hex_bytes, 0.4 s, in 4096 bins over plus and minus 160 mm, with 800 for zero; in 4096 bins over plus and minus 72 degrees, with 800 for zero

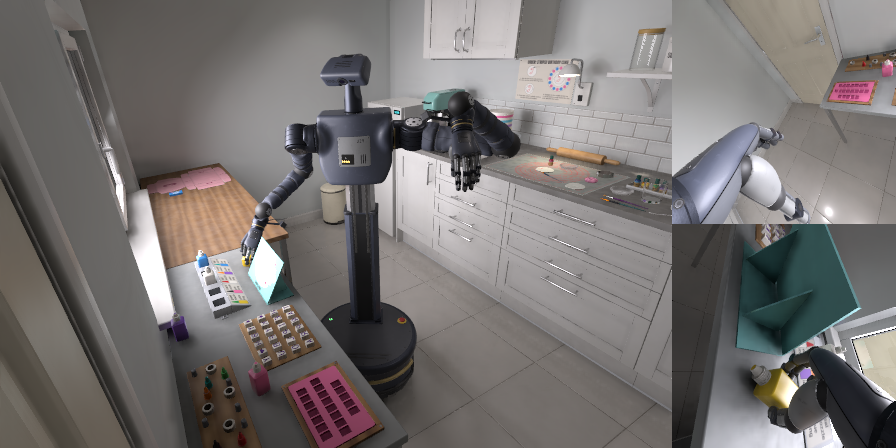R -431 833 1417, -34 94 4, -14 0 -99, 40, tips 15 18 125, 24 73 126, 6 73 125, -10 40 66, -22 39 59. L 326 386 1041, 0 100 0, 11 0 99, 96, tips 15 12 123, 21 -106 124, 4 -106 125, -13 -107 122, -28 -104 102. Base. Camera 860, -3 44 90, 100 7 0

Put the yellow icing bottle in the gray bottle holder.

800800800800800800C6281B8DC7C47F17B77EA8017BF7DE8008007DE80B80D7D9800800800800800800000800800800800800800800800800800800800800800800800800800
